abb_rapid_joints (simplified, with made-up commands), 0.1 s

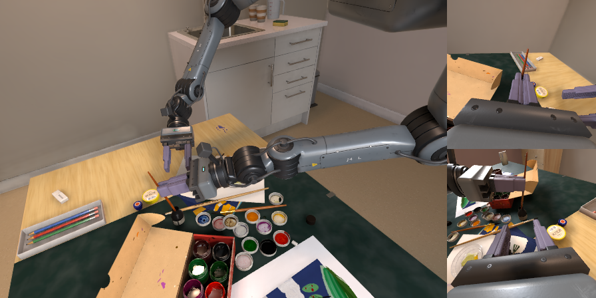R joints 65 27 -123 68 15 35 -116, 509 -13 89, 5 92 -39, 100 -5 0, 49. L joints -16 -9 -13 97 11 -5 168, 527 109 124, 97 -4 -23, -4 -100 -1, 4. Torso joints 476. Base. Camera 402 524 527, -4 -80 -59, -99 11 -7
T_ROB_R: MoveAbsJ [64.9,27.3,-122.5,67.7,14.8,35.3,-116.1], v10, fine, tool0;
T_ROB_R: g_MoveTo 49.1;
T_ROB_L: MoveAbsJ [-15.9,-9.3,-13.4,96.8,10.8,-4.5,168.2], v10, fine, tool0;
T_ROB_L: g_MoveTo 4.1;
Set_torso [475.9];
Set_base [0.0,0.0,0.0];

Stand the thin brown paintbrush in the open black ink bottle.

T_ROB_L: MoveAbsJ [-15.9,-9.4,-13.4,96.7,10.7,-4.3,168.2], v10, fine, tool0;
T_ROB_L: g_MoveTo 35.1;
Set_base [0.0,-0.2,0.0];
